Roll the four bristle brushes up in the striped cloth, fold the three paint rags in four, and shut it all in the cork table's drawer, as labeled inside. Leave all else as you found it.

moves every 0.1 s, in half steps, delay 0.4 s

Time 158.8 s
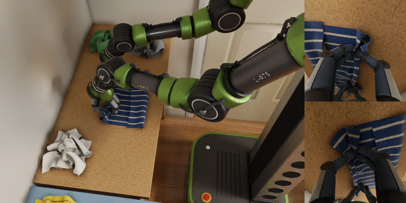C555 R460730438510599498598490483005t500489643i512512646m488511645e555652441 L453730401511599498402511514004t500509642i512489646m488489645e534647356

hold
Lt500503502
Rt500500502i500494500m500495500 Lt500501501i500502500m500502500
Rt500503501 Lt500493497i500508497m500508497
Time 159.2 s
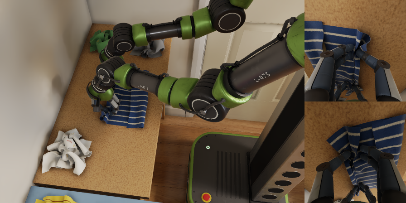C555 R460730438510599498598490483024t500479645i512520647m488519647e555652441 L453730401511599498402511514006t500511643i512488646m488488646e534647356

Rt500504500i500494500m500495500 Lt500484492i500515494m500515494
Rt500506500i500494500m500495500 Lt500480489i500517492m500517492
Rt500506500i500494500m500495500 Li500515493
Ri500494500m500495500
Rt500500499i500494500m500494500
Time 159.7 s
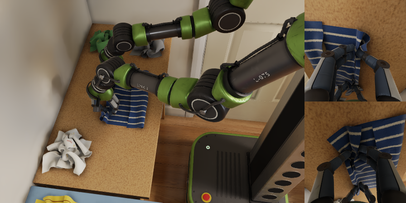C555 R460729438510600498598490483019t500480646i512515647m488516647e555652441 L453730401511599498402511514000t500508642i512492645m488492645e534647356

Ri500494500m500494500 Lm500514493
Ri500494500m500494500
Rt500499500i500493499m500494499
Rm500494499
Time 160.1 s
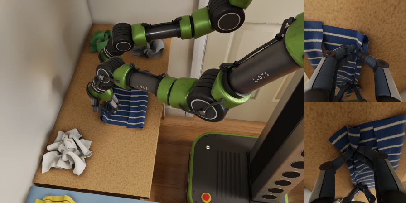C555 R459730438510600498598490483008t500484646i512508647m488510647e555652441 L453730401511599498402511514000t500507642i512494644m488494644e534647356

Rt500505498i500494497m500495497
Rt500515494i500488494m500488494
Rt500524489i500483490m500483490
Rt500523488i500482489m500482490
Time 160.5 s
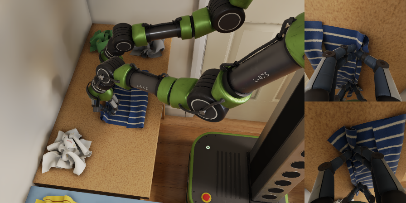C555 R460730438510599498598490483004t500483645i512503647m488505647e555652441 L453730401511599498402511514000t500507642i512494644m488494644e534647356

hold
hold
hold
hold
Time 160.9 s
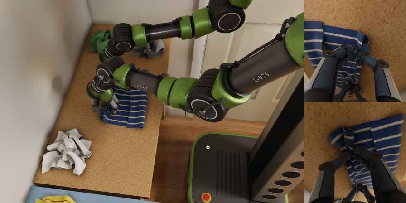C555 R460730438510599498598490483000t500486644i512500646m488502645e555652441 L453730401511599498402511514000t500507642i512494644m488494644e534647356

R504500499
hold
hold
hold
hold
hold
R503502500
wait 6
R502498499 L502496499
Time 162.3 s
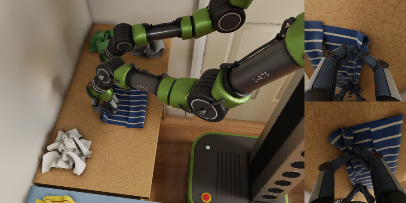C555 R460730438510599498598490483000t500486644i512500645m488501645e556652441 L453730401511599498402511514000t500507642i512494644m488494644e534647356

R502494499 L500492500
R500490500 L499488498
R497484500 L497482500
R496480501t500522489 L494480499
R496478501m500484491 L494480499
R496480501 L494478499
R496480501 L496478501
R496482501 L497482500
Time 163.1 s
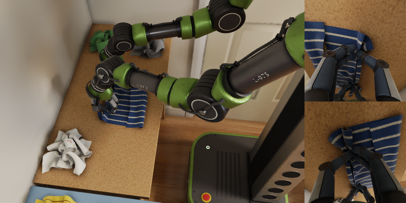C555 R460729438510599498598489483000t500486644i512500646m488501645e556652441 L453729401511599498402511514000t500507642i512494644m488494644e534647355

R496484501 L497486500
hold
L500494500
hold
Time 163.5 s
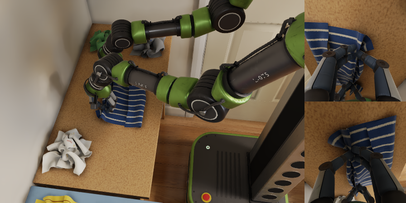C555 R459726438510599498598489483000t500486643i512500646m488500645e556652441 L452726401511599498402511514000t500507642i512494644m488494644e534647355

hold
L496498501
R500498500 L490498500
R498498501 L483496500
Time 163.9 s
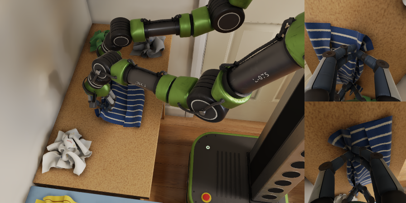C555 R458724438510599498598489483000t500486643i512500646m488500645e555652441 L451724401511599498402511514000t500507642i512494644m488494644e534647355

R497498502 L482498498
L480498499
R500498503 L483496500501500502500
R504494502 L492490499
R507490500501500502500 L506484498500500503500
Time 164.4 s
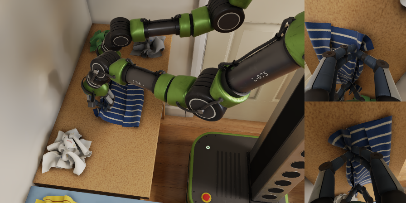C555 R458724438510599498598490483000t500486643i512500646m488500645e555652441 L450724401511599498402511514000t500507642i512494644m488494644e533646356

R516482498501500504500 L519474496501500504500
R520476498 L528468495501500504500
R525474497502500506500 L533464494502500506500
R527472496502500506500 L535462495500500507500
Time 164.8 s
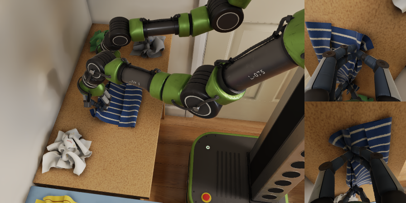C555 R458724439510599498598489483000t500486643i512500645m488500645e555652441 L447724401511599499402511514000t500507642i512494644m488494644e530645357

R528476495502500506500 L537464493
R531478495500500507500 L540468494500500507500
R534484496500500507500 L544474493
R534486496502500506500 L549480493502500506500
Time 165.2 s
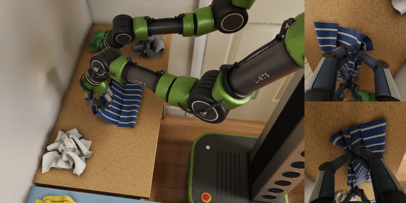C555 R460721438508600499598492483000t500486643i512500645m488500645e559653441 L450719401508600499401508514000t500507642i512494644m488494644e536648354

R535490495502500506500 L550484491502500506500
R537494493502500506500 L550488491500500507500
R537498493502500506500i500483490 L550494491500500507500
R538502495501500504500 L550500491
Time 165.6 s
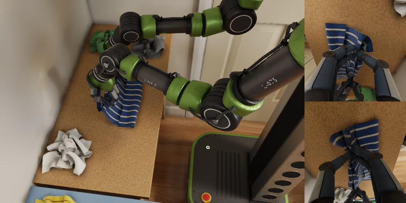C555 R465717438504600499598496483000t500486643i512500645m488500645e568655441 L457714400504600499401504514000t500507642i512494644m488494644e545652350

R537504496501500504500 L550506491501500504500
R537508496501500504500 L550510491501500504500
R537510496501500504500 L549514493501500504500
R535512495501500504500 L549518493501498504500
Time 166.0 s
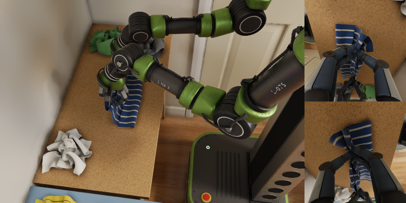C555 R471716437500600500599500483000t500486643i512500645m488500645e575656441 L465712399500600500401500514000t500507642i512494644m488494644e553654346

R535512495 L547522494
R533514494 L544526493501500502500
R531518495 L540530494
R529518496 L537532493
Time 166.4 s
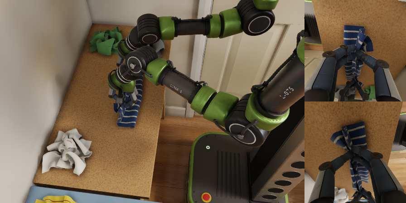C555 R476717436498600500599502483000t500486643i512500645m488500645e580657442 L471713398498600500401498514000t500507642i512494644m488494644e558656342

R527518496 L531530495
R520512498 L524522495
R513508498 L515514497
hold
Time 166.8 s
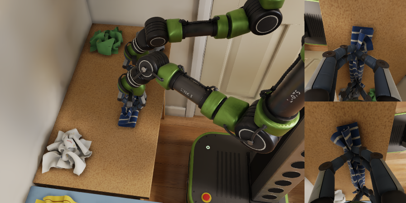C555 R481720435497600500599503483000t500486643i512500645m488500645e585657442 L478717397497600500401497513000t500507642i512494644m488494644e564656339

L504502499
hold
hold
hold
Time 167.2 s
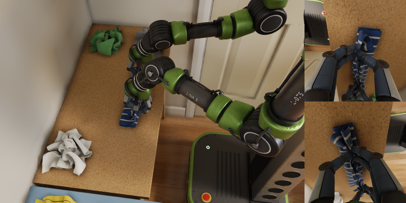C555 R484722435497600500599503483000t500486643i512500645m488500645e588657443 L482722396497600500401497514000t500507642i512494644m488494644e566657337

R504498499 L504498499
R509498499 L506498498
R513498498 L510498497
R516498498 L513498498
R518498497 L515498497
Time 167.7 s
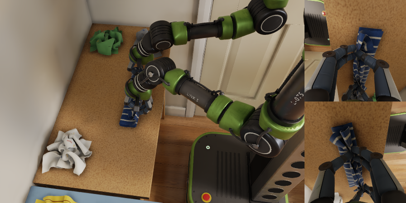C555 R484723435497600500599503483000t500486643i512500645m488500645e589657443 L483722396497600500401497514000t500507642i512494644m488494644e566657337

R520500498 L518500497
R520500498 L517500496
R520500498 L517500496
R515498497 L515498497
